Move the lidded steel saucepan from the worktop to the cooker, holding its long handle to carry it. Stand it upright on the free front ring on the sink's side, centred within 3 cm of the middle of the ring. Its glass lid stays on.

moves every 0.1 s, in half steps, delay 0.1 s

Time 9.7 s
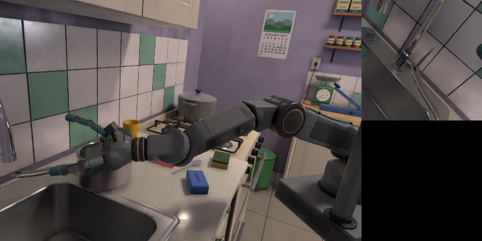C517 R441568386401512495494493600142t500418647i571541647m400558624e575541417

R503514500513494504500m523487516
R504520498520492505500m509495505
R504526498526490508500
R504532496532488510500
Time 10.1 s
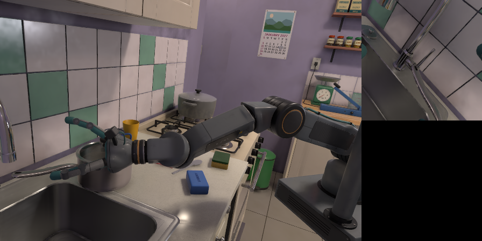C517 R442570386401510493491487599142t500418647i571541647m428542646e575542418

R504538496536486511500
R504542496540484513500
R504544496541482511500
R505546494543482513500
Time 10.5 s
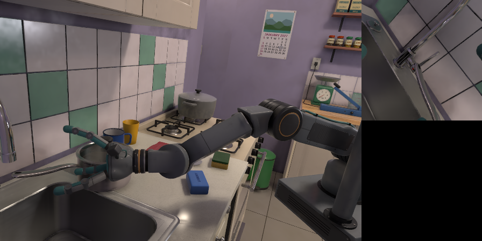C517 R442575385401507487486469594142t500418647i571541647m429541646e574544418

R505544494542482514500
R505544494540482513500
R504540496539484511500
R504534496534486510500
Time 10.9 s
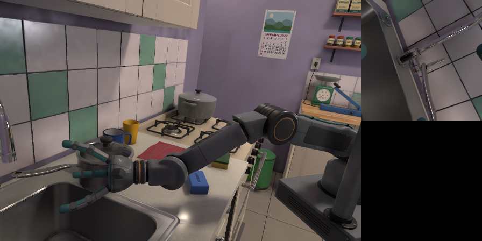C517 R442583383402504479480447582142t500418647i571541647m429541646e572548420

R504528498527488509500
R504522498521490506500
R503514500514492505500
hold
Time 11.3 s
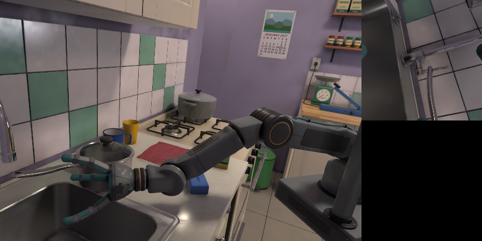C517 R443588383404503473478432570142t500418647i571541647m429541646e571551422

R501502501504498501500
hold
hold
hold
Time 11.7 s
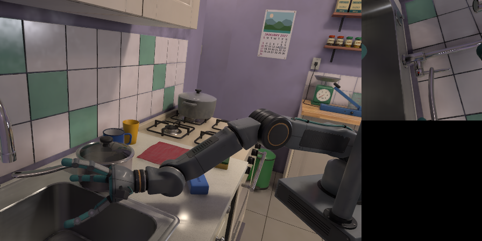C517 R443590382404503471477429567142t500418647i571541647m429541646e570552422

R497498506
R490498510
R482500519500502500500
R475500524
R471500528
